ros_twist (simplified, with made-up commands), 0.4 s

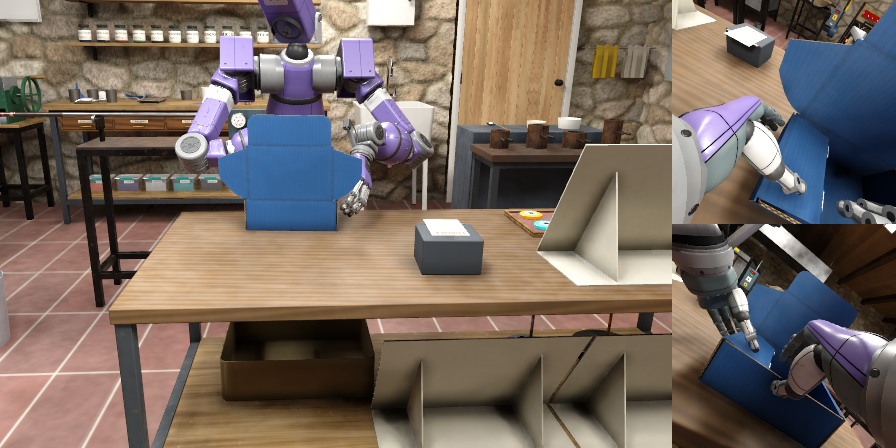R 462 -24 88, 57 -2 -82, 82 -4 57, 33, tips 15 23 124, 21 71 125, 4 71 125, -12 72 121. L 543 57 70, 17 -75 -64, -87 -41 26, 92, tips 16 8 123, 21 -99 126, 4 -99 125, -12 -100 121. Base. Camera 1902 -138 416, -95 14 -29, 14 99 1

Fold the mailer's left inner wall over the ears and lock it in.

right_twist: {linear: {x: 0.015, y: 0.058, z: -0.009}, angular: {x: 0.07, y: 0.60, z: -0.09}}
right_gripper: {position: 0.033}
right_thumb: {thumb_x: 0.000, thumb_y: 0.000, thumb_z: 0.000}
right_index: {index_x: 0.000, index_y: 0.000, index_z: 0.000}
right_middle: {middle_x: 0.000, middle_y: 0.000, middle_z: 0.000}
right_ring: {ring_x: 0.000, ring_y: 0.000, ring_z: 0.000}
left_twist: {linear: {x: 0.000, y: 0.000, z: 0.000}, angular: {x: 0.00, y: 0.00, z: 0.00}}
left_gripper: {position: 0.091}
left_thumb: {thumb_x: -0.002, thumb_y: -0.004, thumb_z: 0.003}
left_index: {index_x: 0.000, index_y: 0.000, index_z: 0.000}
left_middle: {middle_x: 0.000, middle_y: 0.000, middle_z: 0.000}
left_ring: {ring_x: 0.000, ring_y: 0.000, ring_z: 0.000}
cmd_vel: {linear: {x: 0.000, y: 0.000}, angular: {z: 0.000}}
